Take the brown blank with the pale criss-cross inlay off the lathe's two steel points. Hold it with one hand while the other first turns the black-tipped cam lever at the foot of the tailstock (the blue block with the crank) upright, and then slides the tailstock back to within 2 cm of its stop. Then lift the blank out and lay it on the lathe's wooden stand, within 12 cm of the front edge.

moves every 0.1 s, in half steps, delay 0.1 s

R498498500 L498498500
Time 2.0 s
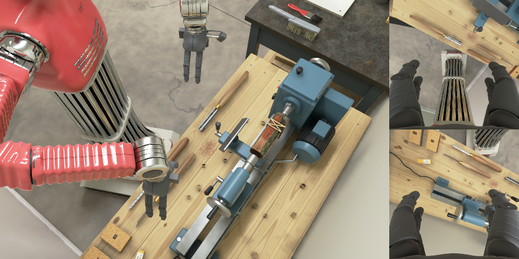C564 R474719309500600500521500598126t518426647i518574647m482574647r482426647e396633300 L498713414500600500479500402126t518574647i518426647m482426647r482574647e488660495

R501494504498496498500t500504500i500496500m500496500r500504500 L503492497501506494500t500496500i500504500m500504500r500496500
R504486509491488498500t500507500i500493500m500493500r500507500 L515482493501516487500t500493500i500508500m500508500r500492500
R510478516487480497500t500510500i500490500m500490500r500510500 L526470488503528479500t500490500i500510500m500510500r500490500
R515474519483476496500t500510500i500490500m500490500r500510500 L534464486504536470500t500490500i500510500m500510500r500490500
R516472523481472496500t500509500i500490500m500490500r500510500 L538462485503542467500t500491500i500510500m500510500r500490500
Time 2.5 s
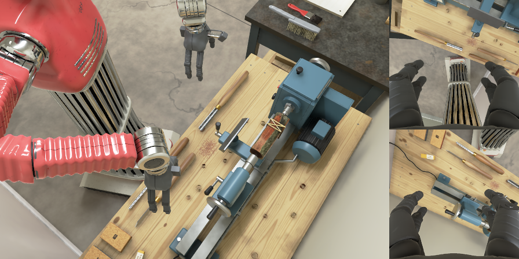C564 R476716311502600493511506599113t518435647i518565647m482565647r482435647e397631301 L503709413511599501466505406114t518565647i518435647m482435647r482565647e488658494

R516470523478472495500t500507500i500490500m500490500r500510500 L540462485502542465500t500493500i500511500m500511500r500489500
R516470523478472495500t500505500i500489500m500489500r500511500 L542462484504542464500t500495500i500511500m500511500r500489500
R515470521480472494500t500505500i500489500m500489500r500511500 L540460485505542466500t500495500i500510500m500510500r500490500
R515470521481470496500t500506500i500489500m500489500r500511500 L540460485505542466500t500494500i500504500m500504500r500496500
R513472522481472496500t500507500i500489500m500489500r500511500e507488513 L540462485503542467500t500493500i500503500m500503500r500497500
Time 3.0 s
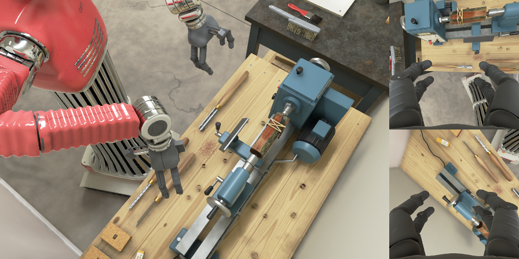C564 R481709316510596476486526596087t518446647i518549647m482549647r482451647e401623308 L515699408541591494436523427087t518554647i518451647m482451647r482549647e487651493

R514472524480472494500t500508500i500489500m500489500r500511500e505500503 L540464487503542467500t500499500i500507500m500507500r500493500
R515472521480472494500t500508500i500489500m500489500r500511500e505498503 L540462487503542467500t500489500i500524498m500524498r500476498
R515472521481472496500t500509500i500488500m500488500r500512500e507496505 L540460485503542467500t500501500i500501500m500501500r500499500
R515474521481472496500t500509500i500488500m500488500r500512500e506502501 L540464487503540467500t500498500i500494500m500494500r500506500
R513474522480472494500t500509500i500494500m500494500r500506500e504500501 L542464486503540467500t500499499i500491500m500491500r500509500
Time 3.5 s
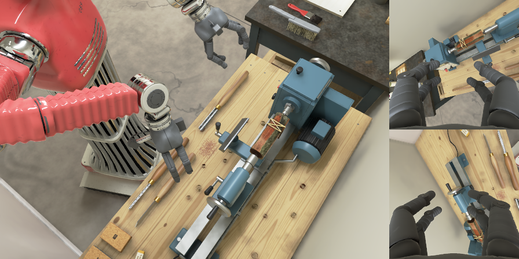C564 R486701322524589462461545580054t518460647i518531647m482531647r482469647e403621310 L528688403562574474424550459073t518548647i518459647m482459647r482541647e486648500

R515472521480472494500t500510500i500495500m500495500r500505500e504492507 L542462486503542467500t500499500i500494500m500494500r500506500
R515472521481472496500t500510500e504492509 L540462487503542467500
R513472522479472497500t500504499i500493498m500493498r500507498e506504501 L542464488503542467500
R513470522478472495500t500513496i500481493m500481493r500520493e503504497 L544462488503542467500
R515472519480472494500t500503500i500501500m500501500r500499500 L544462486503542467500
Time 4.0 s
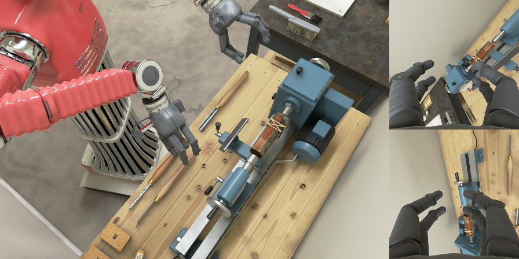C564 R491694328539580453445560557031t518473646i518520645m482520645r482480645e404620311 L540678398567554450433573489077t518547647i518453647m482453647r482547647e485649508

R515474519481472496500e501496504 L544464486505542466500
R513472522481470496500e501508496 L542464486505542466500
R515472519480472494500e498508492 L542464486503540467500
R514474517480472494500e498500498 L542464484503540469500e496490501
R512478516483476496500 L538468487502538471500e496478493
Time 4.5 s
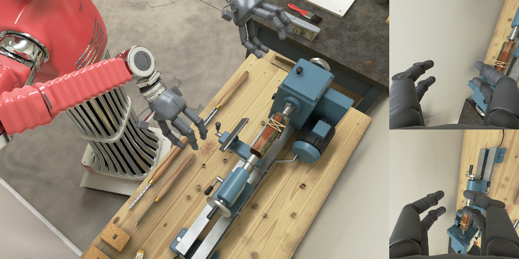C564 R496687333554569452436571529035t518474647i518526647m482526647r482474647e404620311 L552669393557538427459590514077t518547647i518453647m482453647r482547647e485650511

R509480514487482497500 L531470491501530475500e498486490
R505484511491486498500 L521476495502520481500
R501490506496492499500 L512486497502510489500
hold
hold
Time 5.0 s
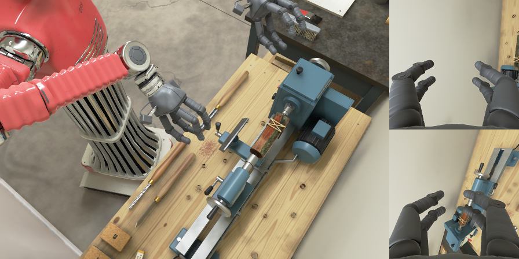C564 R498684335560565453434573517035t518474647i518526647m482526647r482474647e403619311 L558664392550531419474595520077t518547647i518453647m482453647r482547647e485649509

hold
hold
hold
R498496498 L496496501
R496494499 L494494501
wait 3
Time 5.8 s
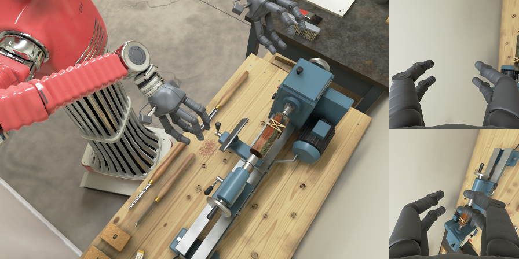C564 R497684335560565453434574517035t518474647i518526647m482526647r482474647e403619311 L557664392550531419474595520077t518547647i518453647m482453647r482547647e485649510

hold
R498500500 L498500500
R498506500e501504504 L498504500e502516500
R498514500e499510506 L498512500e504532501
R498520500e499516506 L500522500e504540501
R498526502e499522506 L500528500e504544501
R498532502e499530504 L498532500e504550501
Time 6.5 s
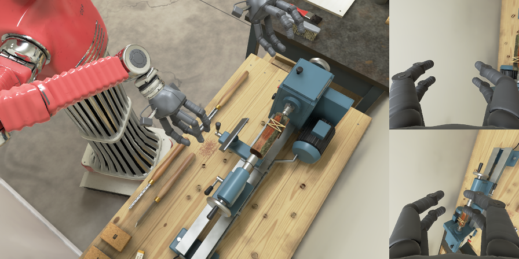C564 R497687335560565453434573517035t518474647i518526647m482526647r482474647e403621312 L557667392550531419474594520077t518547647i518453647m482453647r482547647e486654510

R498540500e501536504 L496538501e505554503
R498546500e503538503 L498546500e505556503
R498550500e505540503 L498550500e505558503
R498544500e502538502 L498546500e505554503
R498540500e500538502 L498540500e504550501
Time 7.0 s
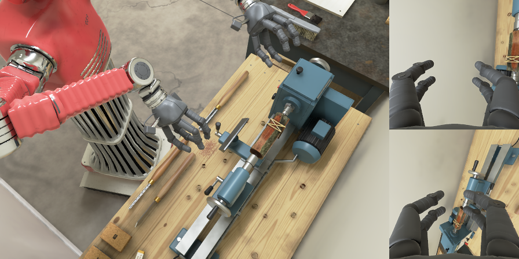C564 R498701335560565453434573517035t518474647i518526647m482526647r482474647e404633313 L557681392550531419474594520077t518547647i518453647m482453647r482547647e487672510

R498536500e500538502 L498536500e504548501
R498536500e500538500 L498536500e504546501
R498538500e502538500 L498538500e504546501
R498540500e502538500 L498538500e504548501
R498536500e500538500 L498536500e504546501
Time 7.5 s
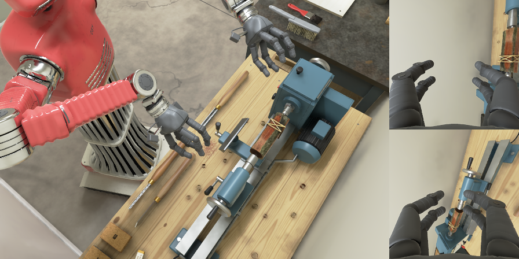C564 R497712335560565453434574517036t518474647i518526647m482526647r482474647e404643313 L557692392550531419474595520077t518547647i518453647m482453647r482547647e488685511

R498536500e502538500 L498536500e504546501
R498536500e502538500 L498536500e504544501
R500534500e500538500 L498532498e504542501
R498540500e502542500 L498538498e504548501
R498542500e504542499 L498542500e505550503
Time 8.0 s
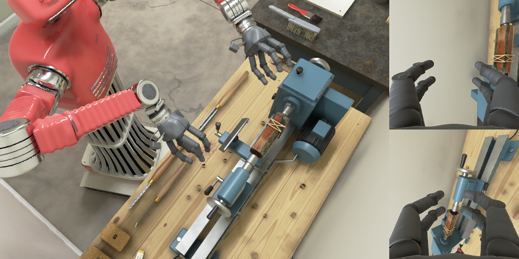C564 R498723335560565453434574517036t518474647i518526647m482526647r482474647e404654313 L557703392550531419474594520077t518547647i518453647m482453647r482547647e489697511

R498540500e504540499 L498542500e505548503
R498538500e502540500 L498538500e505546503
R498536500e502542498 L498536500e507548503
R498538500e503542497 L498538500e507548503
R498540500e503540497 L498540500e507548503
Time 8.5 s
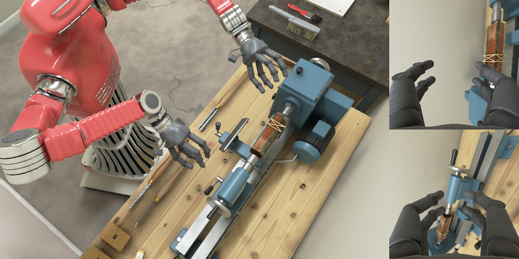C564 R498734335560565453434574517036t518474647i518526647m482526647r482474647e405665313 L558714392550531419474594520077t518547647i518453647m482453647r482547647e491709511

R498540500e503540497 L498538502e507546503
R498536500e502540498 L498536502e507546503
R498538500e503542497 L498538500e507548503
R498536500e503540497 L498536498500500502500e508546500
R498538500e503540497 L498538500e509546502
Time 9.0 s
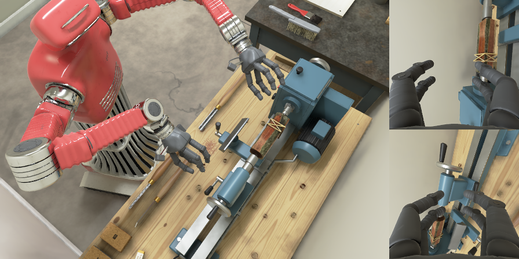C564 R498745335560565453434574517036t518474647i518526647m482526647r482474647e406676312 L558726392550531419474594520077t518547647i518453647m482453647r482547647e493722512

R498536500e503540497 L498538500e507546503
R498538500e503540497 L498538500e509548502
R498538500e503542497 L498536500e509548502
R498538500e503544495 L498538500e509550504
R498538500e503542495 L498538500e509550504
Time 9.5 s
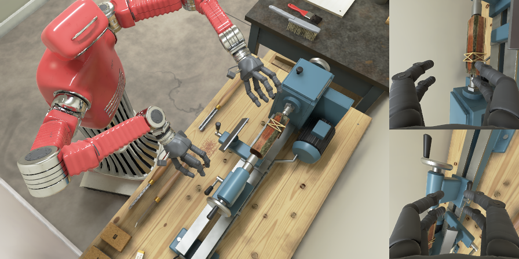C564 R498756335560565453434574517036t518474647i518526647m482526647r482474647e407687311 L558737392549532419473594520077t518547647i518453647m482453647r482547647e495735513

R498538500e503542497 L498536500e509550502
R498540500e503544495 L498538500e511552504
R498538500e503544495 L498538500e511554504
R496534501e501542496 L496534501e511554504
R498528500e499540496 L496526501500500498500e511546502
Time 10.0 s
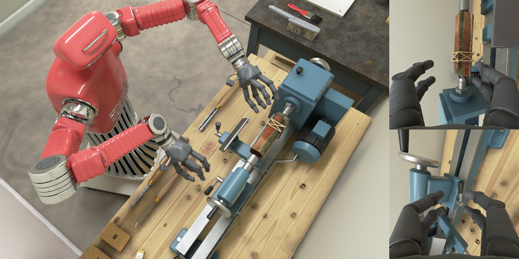C564 R498767335560565453434573517036t518474647i518526647m482526647r482474647e407698310 L558748392549532419473594520077t518547647i518453647m482453647r482547647e498749513

R498520500e497532497 L496520501e509538502
R498514500e500522498 L498512500e506530501
R496504501e500508500 L498502500e504518499
L496498499
L496498499
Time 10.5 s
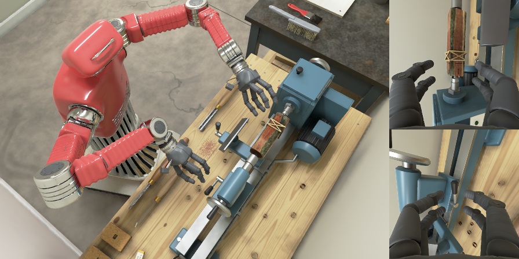C564 R497772335560564453434574517036t518474647i518526647m482526647r482474647e406703310 L557752392550531419474594520077t518547647i518453647m482453647r482547647e499755513

hold
hold
hold
R503504495 L506506488497500495500
R508510492 L513514476492502492500
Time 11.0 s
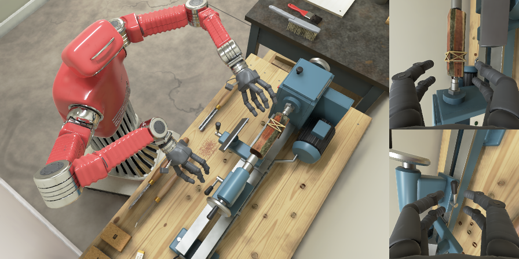C564 R497772335560565453434574517036t518474647i518526647m482526647r482474647e407703310 L557752392550531419474594520077t518547647i518453647m482453647r482547647e499755513

R516518488 L521522465491502490500
R519520485 L526520459491500488500
R517520484 L523520458491500488500
R517520484 L520514463491500490500
R519520485 L516508472492498492500
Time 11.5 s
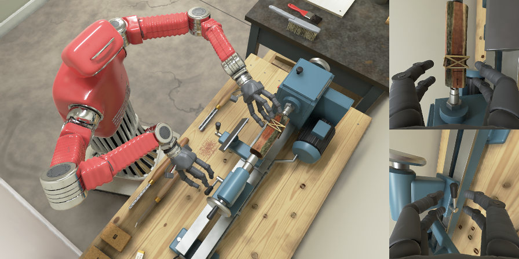C564 R502777331560565453434573517036t518474647i518526647m482526647r482474647e411706308 L563757381551519416484598513077t518547647i518453647m482453647r482547647e501764503

R517520486498498498500 L515506476494498493500
R516518488 L512504479497500495500
R510512491 L509500484497500497500
R505504495 L504498491
hold
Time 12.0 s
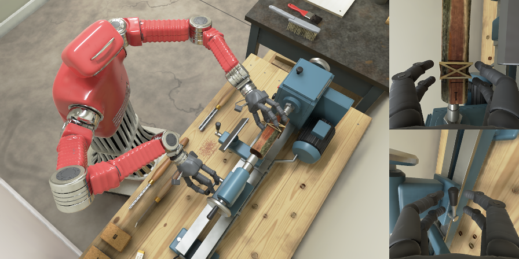C564 R506782328561564453435574516036t518474647i518526647m482526647r482474647e414708308 L567759375553513416489599508077t518547647i518453647m482453647r482547647e501767498

R498498500
Lt500499500i500501500m500501500r500499500
Lt500495500i500505500m500505500r500495500
Lt500492500i500508500m500508500r500492500
Lt500490500i500511500m500511500r500489500
Lt500489500i500511500m500511500r500489500
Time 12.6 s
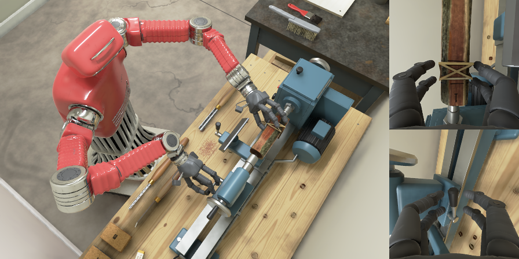C564 R507782328561564453435574516036t518474647i518526647m482526647r482474647e414709308 L567759375553513416489599508066t518541647i518459647m482459647r482541647e501767498

L498498500t500489500i500512500m500512500r500488500
Li500507500m500507500r500493500
Lt500493498i500511498m500511498r500489498
Lt500481494i500527491m500525492r500476492
Lt500470488i500541482m500539482r500463483
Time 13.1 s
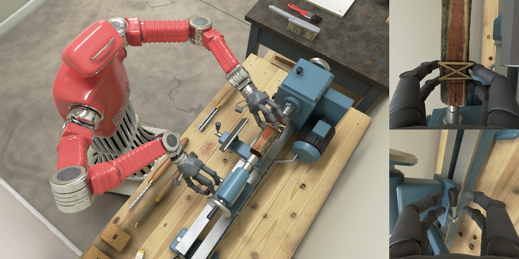C564 R507782328561564453435574516036t518474647i518526647m482526647r482474647e414709308 L567759375553513416489599508047t518532647i518468647m482470647r482528646e501767498

Lt500470488i500542481m500540481r500462482
hold
hold
Rt500504500i500496500m500496500r500504500
Rt500508500i500493500m500493500r500507500
Rt500510500i500490500m500490500r500510500
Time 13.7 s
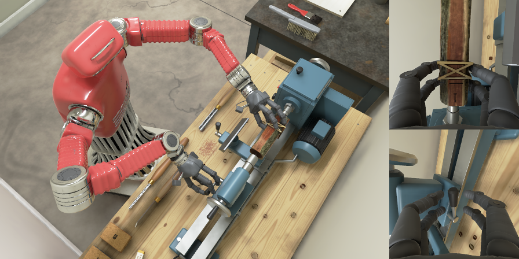C564 R507782328561564453435574516032t518476647i518524647m482524647r482476647e414709308 L568759375553513416489599508043t518529646i518470646m482471646r482527645e501767497

Rt500506500i500495500m500495500r500505500
Rt500505500i500495500m500495500r500505500
Rt500503499i500496499m500496499r500504499
Rt500512495i500484493m500484493r500516493
Rt500519491i500474487m500474487r500526487
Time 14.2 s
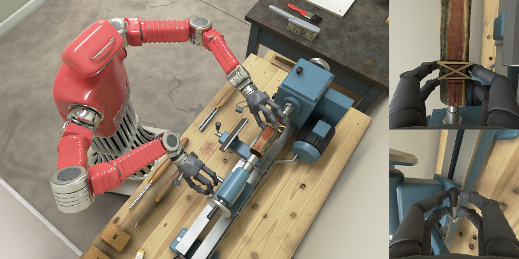C564 R507782328561564453435574516015t518484647i518516646m482515646r482485646e414709308 L568759375553513416489599508043t518529646i518470646m482471646r482527645e501767497

R498496502498498500500t500516493i500479490m500481491r500519491e502504498
R497492505491494504500t500516492i500478489m500488494r500513494e505512493
R497486507483488508500e508508498
R498482511476484510500t500515493i500479490m500489495r500513494e509498504
R499478513472480511500e512500506
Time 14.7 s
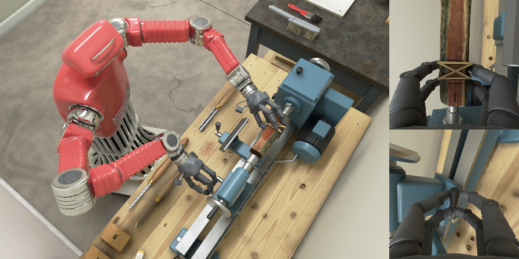C564 R507782328561563452431572506012t519488645i518516646m482506643r482492643e415710307 L568759375553513416489599508043t518529646i518470646m482471646r482526645e501767498

R501476514470480511500i500474487m500487493r500514493e512496508
R505474511470480511500t500506497i500473487m500489494e512494509
R509472512469478509500t500501500i500473488m500491496r500510495e512498508
R509470512467478510500t500496502i500473489m500493497r500508496e511502502
R511472512468478511500t500496503i500474490m500494498r500507497e515508501
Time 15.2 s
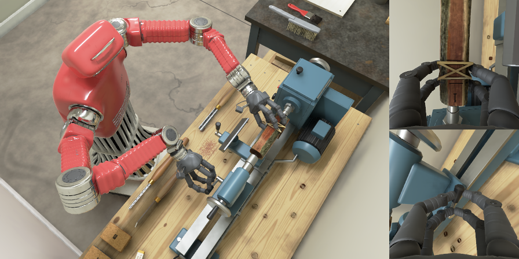C564 R507779331564557448425562477010t519496642i518522647m482505642r482494643e418711308 L568759375553513416489599508043t518529646i518470646m482471646r482526645e502767497

R513480511470478511500i500477491m500495498r500506497e513504503
R513484511470478511500m500494497e513502505
R515486511470478511500t500501499i500480492m500495497e513504501 Lt501473490i499541481m499540481r499464484
R515488511470476511500i500482493m500496498r500505498e513506501
R515488511472476511500i500483494m500497499r500504498e511506502
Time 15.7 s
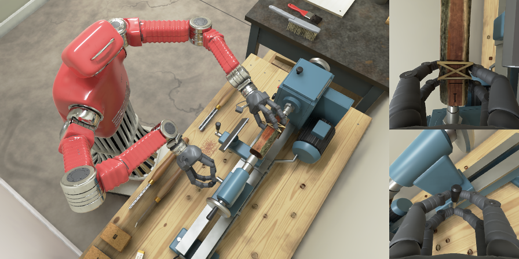C564 R509775334567550446426544449012t519489645i518517645m482506642r482494643e421712308 L567759375553513416489599508043t518529646i518470646m482471646r482527645e502767497

R515490511472478511500t500506497i500480492m500493496r500508496e512510499
R517492511472478513500t500510496i500475490m500488494r500512494e513508501
R517492512470478513500t500512495i500474489m500486493r500514493e513506501
R517494512470478511500t500514494i500473488m500485492r500516492e514512499
R517496511472478511500e510510498
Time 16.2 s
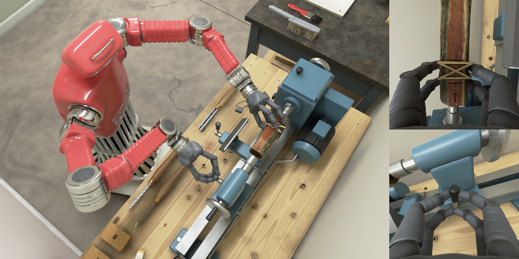C564 R511774337572544447434519427011t518487646i518514644m482505642r482494642e425714309 L567759375553513416489599508043t518529646i518470646m482471646r482527645e502767497

R516496509476480512500i500476490m500486493r500515492e508508500
R514496509479482509500m500487493r500514492e506516492
R514494507485488506500e506516490
R513494505i500477491m500488494r500512493
Rt500511494i500478492m500490495r500511494
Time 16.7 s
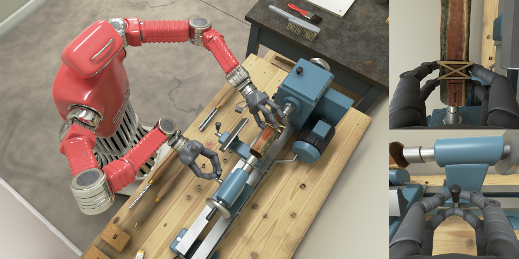C564 R512774339575540448443500418011t518490645i518517644m482505642r482494642e426716308 L567759375553513416489599509043t518529646i518470646m482471646r482527645e502767497

R511494504500496500500t500509495i500478492m500491495r500510495
R511494504i500478493m500491496r500509496
Rt500508496i500477492r500510495
R509494502t500504498i500488497m500495498r500505498 Li499541481m499539481r499464484
R506494499t500500501i500499500m500499500r500501500 Li499541481m499539481r499464484
